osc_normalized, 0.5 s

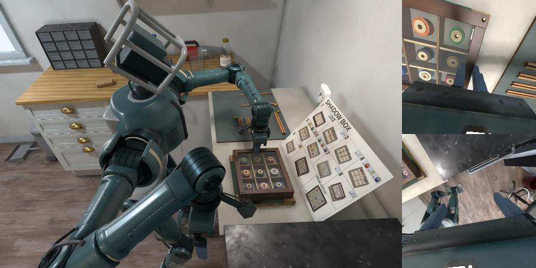R 300 -379 309, 0 1 -100, 0 -100 -1, 110. L 433 118 78, 0 0 -100, -20 98 0, 17. Base. Camera 357 -636 834, -16 73 -67, 98 17 -5

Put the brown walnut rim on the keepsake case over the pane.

[0.000, 0.000, 0.000, 0.000, 0.000, 0.000, -1.00, 0.000, 0.000, -0.002, 0.003, 0.001, -0.001, 0.45, 0.000, 0.000, 0.000]
